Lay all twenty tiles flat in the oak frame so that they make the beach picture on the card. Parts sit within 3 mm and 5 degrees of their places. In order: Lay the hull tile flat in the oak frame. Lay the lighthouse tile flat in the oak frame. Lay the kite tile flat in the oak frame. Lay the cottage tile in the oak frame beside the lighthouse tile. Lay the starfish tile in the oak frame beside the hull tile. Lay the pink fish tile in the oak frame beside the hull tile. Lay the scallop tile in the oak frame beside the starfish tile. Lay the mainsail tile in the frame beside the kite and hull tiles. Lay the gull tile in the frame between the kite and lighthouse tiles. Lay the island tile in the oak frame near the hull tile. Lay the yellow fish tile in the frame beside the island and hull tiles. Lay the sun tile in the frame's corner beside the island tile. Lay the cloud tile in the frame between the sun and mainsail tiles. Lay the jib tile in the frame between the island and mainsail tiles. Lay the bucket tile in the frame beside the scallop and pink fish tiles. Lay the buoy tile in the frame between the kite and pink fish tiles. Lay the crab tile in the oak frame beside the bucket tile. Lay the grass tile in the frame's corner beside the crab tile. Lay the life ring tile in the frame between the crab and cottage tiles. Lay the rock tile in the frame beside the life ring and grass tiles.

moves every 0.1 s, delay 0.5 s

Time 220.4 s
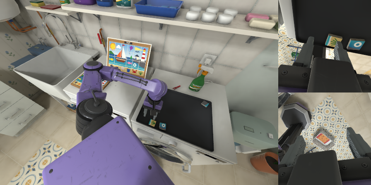C553 R629540156500600500564500424094e569510209 L516642309491597479593501464048e442586349 E550552

hold
L500502500
L500505500
L500510500
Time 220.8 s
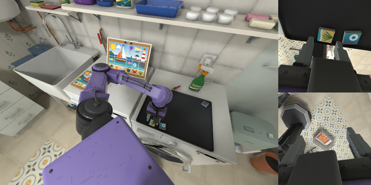C553 R629540156500600500564500424094e569510209 L519643304491598481591501459048e448589350 E550552

L500513500
L500513500
L500511500
L500508500
L500506500
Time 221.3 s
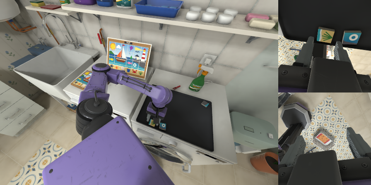C553 R629540156500600500564500424094e569510209 L519644303491598481591500459048e448589350 E550552

L500504500
L500503500
hold
hold
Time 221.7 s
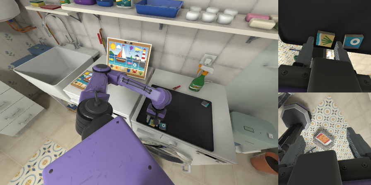C553 R629540156500600500564500424094e569510209 L519648303491598481591500459048e448591350 E550552

hold
L500500500500500500460
L500500500500500500460
L500500500500500500463
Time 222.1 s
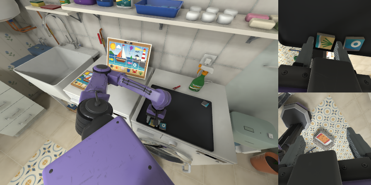C553 R629540156500600500564500424094e569510209 L519649303491598481591500459048e448591350 E550552

hold
hold
hold
hold
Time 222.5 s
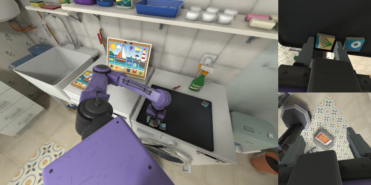C553 R629540156500600500564500424094e569510209 L519649303491598481591500459037e448591350 E550552

hold
L500491499
L500482500
L499471501e499491502
L498466503500502501500
L495466511499506501500
L490469522498511502500
L480477538497518502500
L469485550496525503500
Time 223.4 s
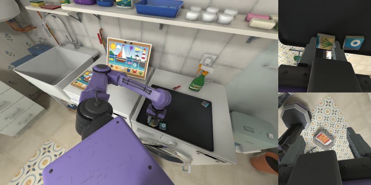C553 R629540156500600500564500424094e569510209 L519647303492598481591500459037e448590350 E550552

L455493559497530502500
L444497564498533502500
L435499563499534501500
L429499560500534501500
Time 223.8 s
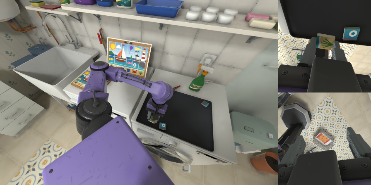C553 R629540156500600500564500424094e569510209 L518638305491598481590500456037e446586350 E550552

L424500555501533501500e441467456
L421500551501532501500
L418501547501532501500
L416501543501532500500
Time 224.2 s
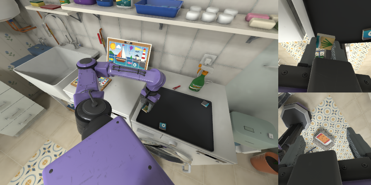C553 R629540156500600500564500424094e569510209 L509633320484597481575500434037e433579346 E550552

L414504539501532500500
L413507535501532499500
L412511531501532499500
L412515528501532498500
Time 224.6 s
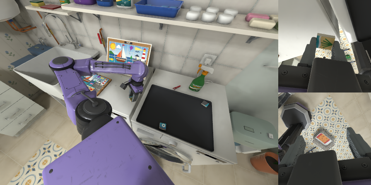C553 R629540156500600500564500424094e569510209 L484633340478597488544499410037e414570334 E550552

L414518525501532498500
L417519522500530498500
L428517518500526499500
L441515514500521500500
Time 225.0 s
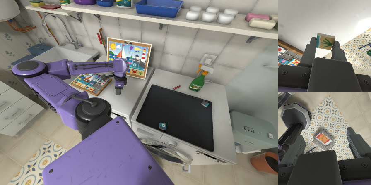C553 R629540156500600500564500424094e569510209 L458634353476597497511500401037e400563314 E550552

L460510510501515500500
L476506506501510500500
L488503503
hold
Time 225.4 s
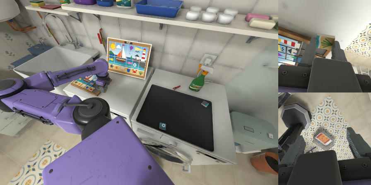C553 R629540156500600500564500424094e569510209 L435638361479598504481500402037e392568295 E550552

hold
hold
hold
L499503500
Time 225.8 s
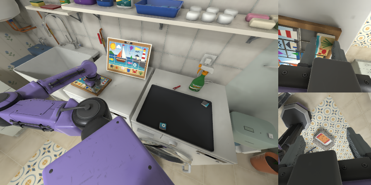C553 R629540156500600500564500424094e569510209 L417642365482598508460500408037e391573286 E550552

L498507500
L498509501e500506500
L499510501e500506501
L500508501e500504501
L500506500e501503503
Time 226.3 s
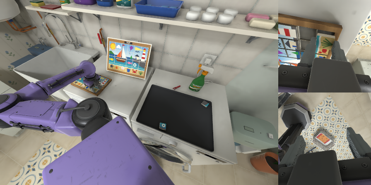C553 R629540156500600500564500424094e569510209 L415643366482598509457501410037e391574286 E550552

L500504500e500503500
hold
L500502500
L500501500500500500510
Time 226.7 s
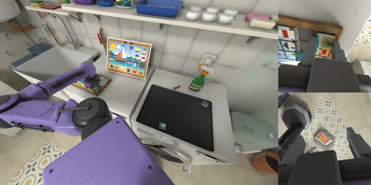C553 R629540156500600500564500424094e569510209 L414645366482598509457501410037e391575286 E550552

L500500500500500500507
L500500500
hold
hold
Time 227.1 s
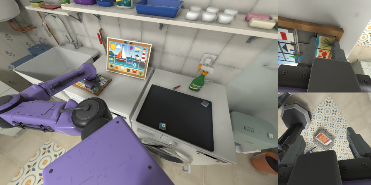C553 R629540156500600500564500424094e569510209 L414647366482598509457501410037e390576286 E550552

hold
L500492500
L501484500
L504475501500501500500
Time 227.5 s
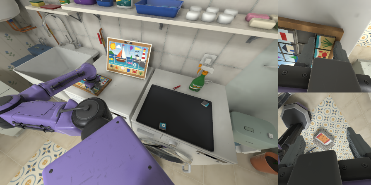C553 R629540156500600500564500424094e569510209 L414647366482598509457501410044e391576286 E550552

L511470503499503499500
L526470506499506499500
L543474510498510498505
L563481512497514496500e506497538
L578488511496518495500
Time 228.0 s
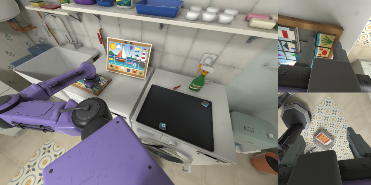C553 R629540156500600500564500424094e569510209 L414644366482598509457501410044e391575286 E550552

L590494506496520495500
L595498500496522495500
L596500492495522495500
L596500485495523494500
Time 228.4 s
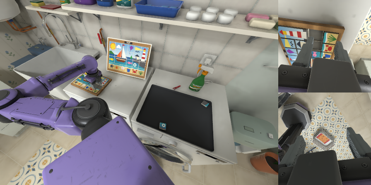C553 R629540156500600500564500424094e569510209 L423635368484598510451500413049e391572289 E550552

L595499477495523494500
L593499470494523495500
L590500463494523495500
L587500456493524496500
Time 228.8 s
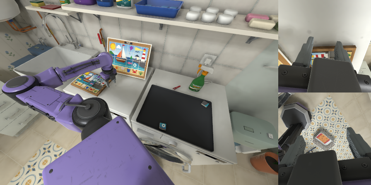C553 R629540156500600500564500424094e569510209 L446634370490599508436500423049e395572305 E550552

L582500449493524496500
L578501442493524496500
L572504435493525497500
L567507429492525497500
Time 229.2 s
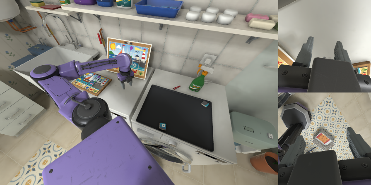C553 R629540156500600500564500424094e569510209 L480634364497600503417500444049e404573323 E550552

L561511424492525498500e567510530
L554515420492525498500
L546517417492525499500
L537518417492525499500
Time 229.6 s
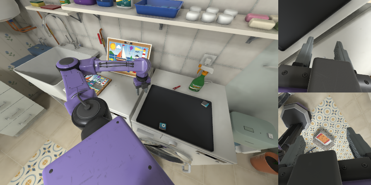C553 R629540156500600500564500424094e569510209 L503634351500600497407499464049e420574339 E550552

L527516426493522499500e559514507
L518513439494518500500e548513503
L510509458495512500500e532511500
L505505475497507500500e519508499
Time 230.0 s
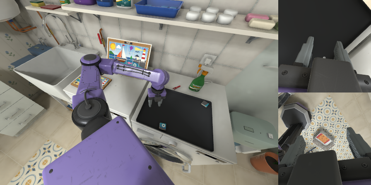C553 R629540156500600500564500424094e569510209 L525637325500599488400499494049e440576349 E550552

L502503488e507504500
hold
hold
hold
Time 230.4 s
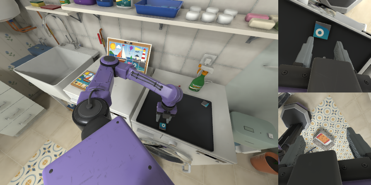C553 R629540156500600500564500424094e569510209 L533642303496598482402499517049e460580353 E550552

L500502500
L500505500
L500510501
L501513501
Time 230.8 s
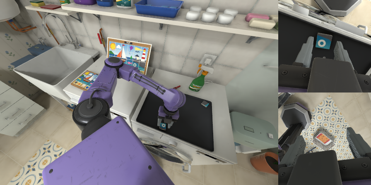C553 R629540156500600500564500424094e569510209 L534643298495598480402500522049e466582353 E550552

L501513501
L500511500
L500509500
L499506500
L500504500
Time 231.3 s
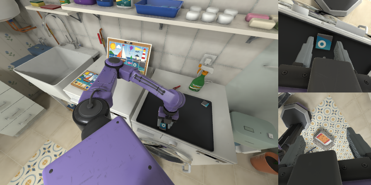C553 R629540156500600500564500424094e569510209 L534645298495598480402500522049e466583353 E550552

hold
L500501500
hold
L500500500500500500460
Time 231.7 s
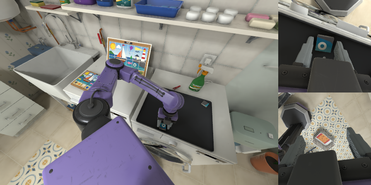C553 R629540156500600500564500424094e569510209 L535648298495598480402500522049e466584352 E550552

L500500500500500500460
L500500500500500500463
hold
hold
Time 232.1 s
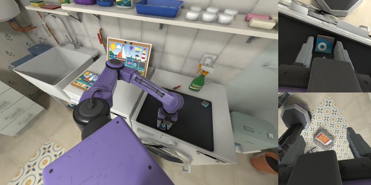C553 R629540156500600500564500424094e569510209 L535649298495598480402500522049e466585352 E550552

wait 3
L500492500
L500482500
L500471501e497489502
L499465503500498500500
L497466512500492500500
L495469524500485500500
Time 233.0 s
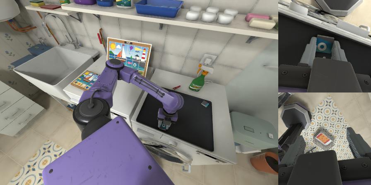C553 R629540156500600500564500424094e569510209 L535649298495598480402500522037e466585352 E550552

L489478541499473500500
L483485558499463500500
L474493572499454500500
L466497580500450500500
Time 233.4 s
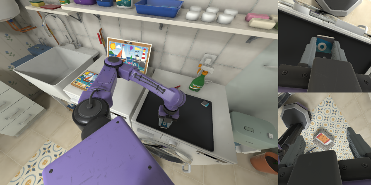C553 R629540156500600500564500424094e569510209 L535641299496598480402500520037e465582353 E550552

L458499582500447501500
L451500581501447501500
L444500578501447501500
L437500575501448501500e438498459
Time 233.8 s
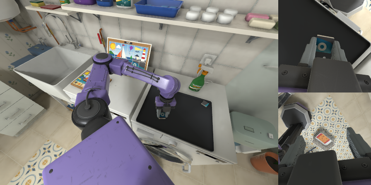C553 R629540156500600500564500424094e569510209 L531634312502598479400501491037e454577353 E550552

Re500500501 L431500570500449501500e443495454
L426500566500450501500
L421501560500451501500
L417500555501451501500
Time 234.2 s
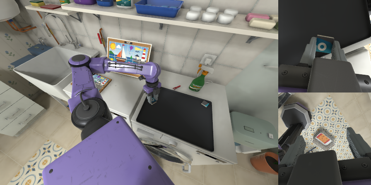C553 R629540156500600500564500424094e569510209 L518633337513598483421500439037e430574345 E550552

L413500549501452501500
L410501543500453501500
L406504536500453501500
L404507530500454500500
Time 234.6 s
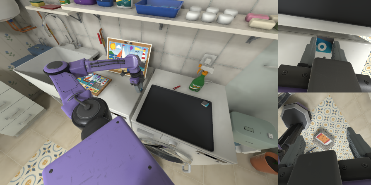C553 R629540156500600500564500424094e569510209 L500633356520598491458500409037e411574331 E550552

L402512523500454500500
L401515516500454501500
L402517508500455501500
L407517502500458501500
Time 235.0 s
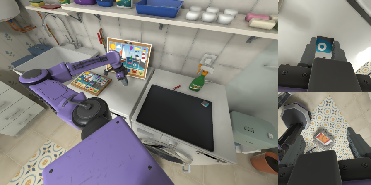C553 R629540156500600500564500424094e569510209 L474633373521598502510500400037e400572316 E550552

L419515498501464501500
L435513495500471501500
L456509495500480501500
L474505496500488501500
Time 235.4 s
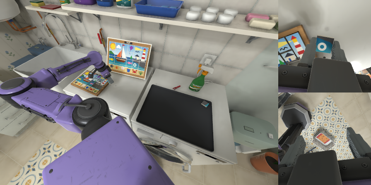C553 R629540156500600500564500424094e569510209 L440637382517598513562499421037e394571302 E550552

L487502499
hold
hold
L500500500
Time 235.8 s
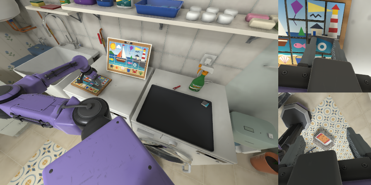C553 R629540156500600500564500424094e569510209 L415642381511598518587500451037e392569292 E550552

hold
hold
L501502499
L501504499
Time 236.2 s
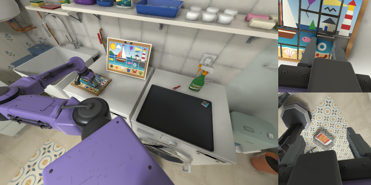C553 R629540156500600500564500424094e569510209 L410643380508598519590500457037e391569290 E550552

L501507499
L501508499500499500500
L500508500
L500506500
L500504500
hold
Le500504500
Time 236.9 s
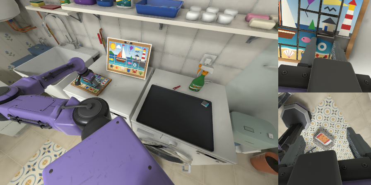C553 R629540156500600500564500424094e569510209 L410644380509598519590500457037e391569290 E550552

L500501500500500500510
L500500500500500500507
hold
hold
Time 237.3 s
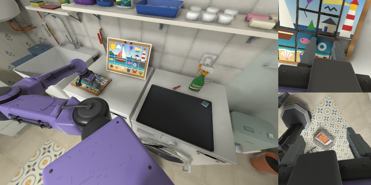C553 R629540156500600500564500424094e569510209 L410646380508598519591500458037e391569290 E550552

hold
hold
L500493500
L501485500
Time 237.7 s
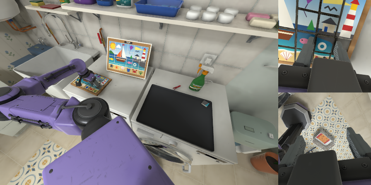C553 R629539156500600500564500424094e569510209 L410646380508598519591500458047e391569290 E550552

L505476499
L511472499500501500500
L526472499501502499500
L542475499501503499504
L562482498501504499500e502491511
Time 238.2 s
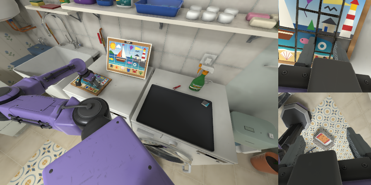C553 R629539156500600500564500424094e569510209 L410645380508598519591500458044e391569290 E550552

L577488497501505499500e504494521
L588494495501505499500e505496528
L592497494502505499500
L594499492502505499500
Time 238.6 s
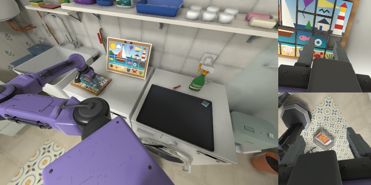C553 R629539156500600500564500424094e569510209 L415637380509598520590500457044e391566289 E550552

L594500492502505498500
L595500490502505498500
L595500489501505498500
L595500488502506498500
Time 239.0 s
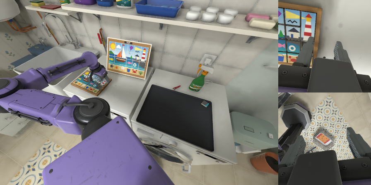C553 R629540156500600500564500424094e569510209 L435633380510597520588500453048e392564294 E550552

L594499487502506498500
L594499486502505498500
L594499485502505498500
L594500484502505498500
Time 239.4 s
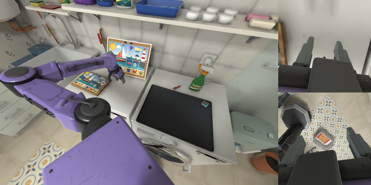C553 R629540156500600500564500424094e569510209 L468633377512597522586501448048e397564309 E550552

L594499483502505498500
L593499481502505498500
L593499479502505499500
L593499478502505499500e585520526
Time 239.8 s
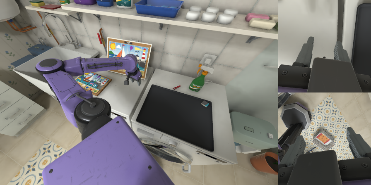C553 R629540156500600500564500424094e569510209 L497633373515596523582500443048e409569329 E550552

L593499477502505498500e588519517
L592500476502505498500
L591501475502505498500
L591504474502505498500e586510492
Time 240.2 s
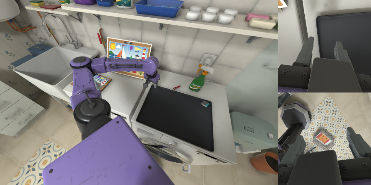C553 R629540156500600500564500424094e569510209 L523633369517596523580500440048e430577345 E550552

L590506473502505498500e585509484
L590511471502505498500e584510475
L589514470502505498500e583509466
L587517469502505498500e579506458
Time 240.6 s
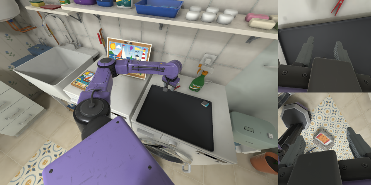C553 R629540156500600500564500424094e569510209 L555633361520595524576500435048e457583352 E550552

L582517470502505497500e573505452
L570515474502505497500e564504451
L556512479
L538509486
